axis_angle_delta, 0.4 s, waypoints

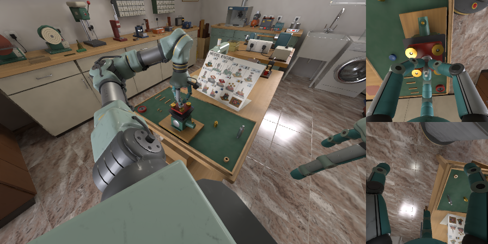R 383 -3 292, 0 0 -100, 0 100 0, 142, tips 0 -82 147, 71 41 147, -71 41 147. L 316 499 188, 0 0 -100, -73 -68 0, 10, tips 0 11 146, 11 -7 147, -13 -7 147. Base. Head 59 45. Camera 67 72 534, 37 61 -70, 85 -52 0

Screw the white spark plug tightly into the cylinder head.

right position: 0.0 0.0 0.0
left position: 0.0 0.0 0.0; rotation: -0.58 0.43 0.69 0.1; gripper: 1.6; thumb: 0.0 0.5 0.0; index: 0.2 -0.1 0.0; middle: -0.1 -0.2 0.0
base: 0.0 0.0 0.0
